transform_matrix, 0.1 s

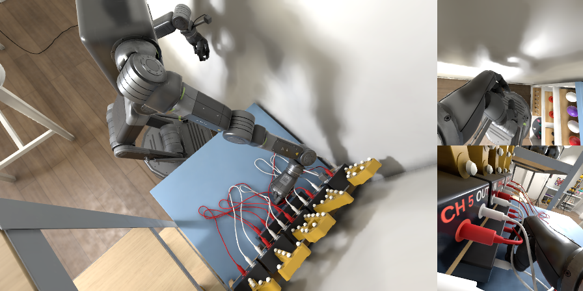R 383 -598 16, -9 -46 -88, -91 -31 26, 0, tips 15 35 106, 18 56 108, 6 45 63, -10 43 56, -22 42 51. L 260 116 110, 3 -64 -77, -54 -66 53, 8, tips 18 -31 106, 18 -63 108, 7 -44 74, -10 -41 66, -21 -39 60. Base. Camera 77 -608 940, 13 33 -94, 96 -29 3
right matrix: 0.393 -0.915 -0.093 0.383 -0.832 -0.310 -0.459 -0.598 0.391 0.258 -0.883 0.016; gripper: 0.000; thumb: 0.015 0.035 0.106; index: 0.018 0.056 0.108; middle: 0.006 0.045 0.063; ring: -0.010 0.043 0.056; little: -0.022 0.042 0.051
left matrix: 0.841 -0.540 0.029 0.260 -0.399 -0.657 -0.639 0.116 0.365 0.526 -0.768 0.110; gripper: 0.008; thumb: 0.018 -0.031 0.106; index: 0.018 -0.063 0.108; middle: 0.007 -0.044 0.074; ring: -0.010 -0.041 0.066; little: -0.021 -0.039 0.060
base: 0.000 0.000 0.000

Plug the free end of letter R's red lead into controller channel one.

right matrix: 0.392 -0.915 -0.090 0.384 -0.832 -0.311 -0.459 -0.603 0.392 0.255 -0.884 0.019; thumb: 0.022 0.065 0.083; index: 0.026 0.028 0.084; middle: 0.006 0.045 0.062; little: -0.021 0.042 0.051
left matrix: 0.841 -0.540 0.029 0.260 -0.400 -0.658 -0.638 0.115 0.364 0.526 -0.769 0.110; index: 0.018 -0.064 0.108; middle: 0.007 -0.043 0.074; ring: -0.010 -0.040 0.065
